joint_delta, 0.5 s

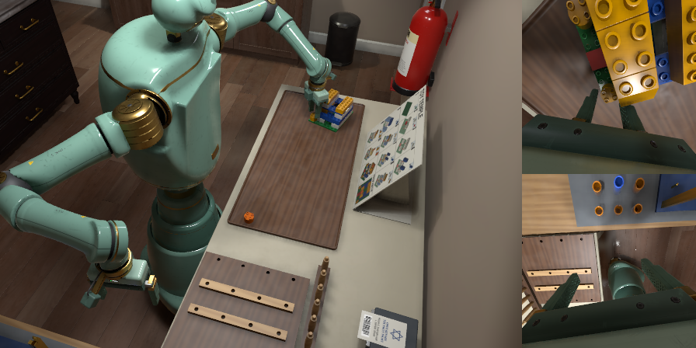R joints 106 131 -95 124 -134 118 -147, 157 -562 225, 0 0 -100, -99 -17 0, 110. L joints 83 75 -109 98 98 -69 -93, 400 457 51, 3 3 -100, 65 -76 0, 39. Torso joints 363. Base. Camera 546 -927 1091, -18 68 -72, 96 28 2

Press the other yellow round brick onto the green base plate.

L506495504487535477486461 B500500500
